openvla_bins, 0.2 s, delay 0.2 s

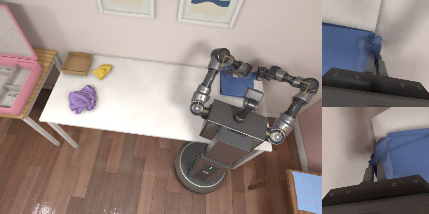R 805 -285 1722, 5 -21 98, -12 97 21, 10. L 610 -312 1729, 6 -21 98, 13 -97 -22, 7. Base. Camera 2344, 4 -48 -88

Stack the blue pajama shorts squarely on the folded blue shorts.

126 143 129 129 128 128 14 126 143 128 128 128 128 13 128 128 128
